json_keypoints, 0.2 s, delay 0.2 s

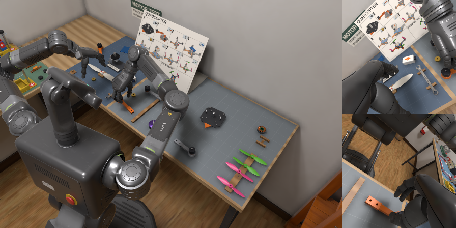R 440 97 73, 3 11 -99, -95 33 1, 32, tips 15 23 124, 24 70 125, 6 70 125, -10 40 66, -21 39 59. L 457 263 166, 0 -1 -100, -97 25 0, 96, tips 15 12 123, 21 -106 124, 4 -106 125, -13 -107 122, -28 -104 102. Base. Camera -209 -488 935, 58 30 -76, 46 -89 0
{"right": {"points": [436.6, 84.2, 192.3, 464.1, 88.7, 72.7, 415.3, 105.6, 73.3], "thumb": [15.2, 23.5, 124.5], "index": [23.6, 70.4, 125.5], "middle": [6.0, 69.9, 125.3], "ring": [-9.8, 39.8, 66.2], "little": [-21.2, 39.2, 59.1]}, "left": {"points": [456.7, 263.4, 285.8, 400.6, 277.4, 165.7, 512.8, 248.0, 165.9], "thumb": [15.1, 12.0, 123.1], "index": [21.1, -105.7, 124.2], "middle": [4.0, -106.2, 125.3], "ring": [-12.5, -106.9, 121.5], "little": [-28.1, -104.4, 102.2]}, "base": [0.0, 0.0, 0.000]}

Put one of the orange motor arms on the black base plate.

{"right": {"points": [438.7, 86.1, 174.1, 467.2, 91.7, 54.8, 418.6, 109.0, 55.2], "thumb": [15.1, 23.4, 124.5], "index": [23.8, 69.9, 125.7], "middle": [6.0, 70.1, 125.4], "ring": [-10.6, 39.9, 65.9], "little": [-20.7, 39.2, 59.8]}, "left": {"points": [456.6, 262.7, 286.4, 400.5, 276.7, 166.3, 512.7, 247.2, 166.5]}}
